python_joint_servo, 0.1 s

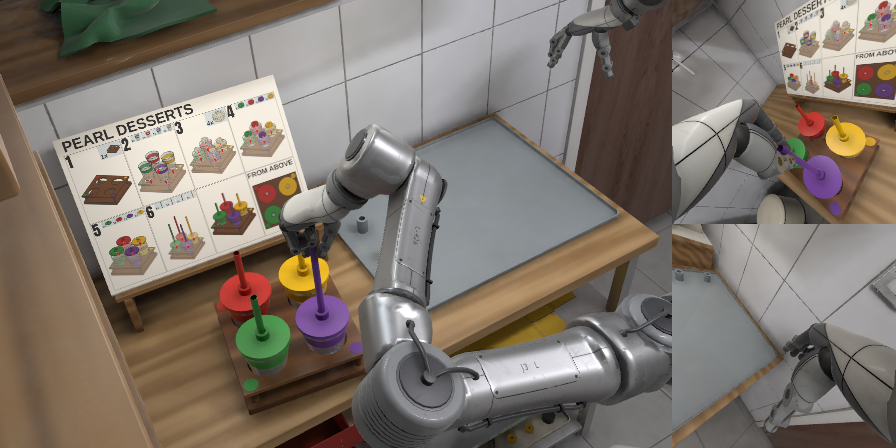R joints 74 68 -41 86 -97 80 -167, 675 -272 246, 0 0 -100, 94 34 0, 104, tips 9 -10 133, 25 112 135, 6 113 135, -11 113 131. L joints 98 104 -78 127 77 -95 91, 521 497 289, 2 2 -100, -64 -77 -3, 1, tips 16 -38 134, 17 -61 136, 7 -49 68, -12 -47 60. Torso joints 576. Base. Camera -228 864 1112, 64 -36 -68, -55 -83 -8
right.servo_j([1.287, 1.190, -0.714, 1.496, -1.690, 1.395, -2.916])
right.gripper.move(0.104)
right.move_thumb(0.009, -0.010, 0.133)
right.move_index(0.025, 0.112, 0.135)
right.move_middle(0.006, 0.113, 0.135)
right.move_ring(-0.011, 0.113, 0.131)
left.servo_j([1.718, 1.817, -1.361, 2.217, 1.343, -1.666, 1.591])
left.gripper.move(0.001)
left.move_thumb(0.016, -0.038, 0.134)
left.move_index(0.017, -0.061, 0.136)
left.move_middle(0.007, -0.049, 0.068)
left.move_ring(-0.012, -0.047, 0.060)
torso.move(0.576)
base.move(0.000, 0.000, 0.000)

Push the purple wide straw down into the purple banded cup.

right.move_middle(0.007, 0.113, 0.135)
left.servo_j([1.663, 1.846, -1.384, 2.285, 1.275, -1.602, 1.654])
left.move_thumb(0.017, -0.047, 0.132)
left.move_index(0.019, -0.051, 0.133)
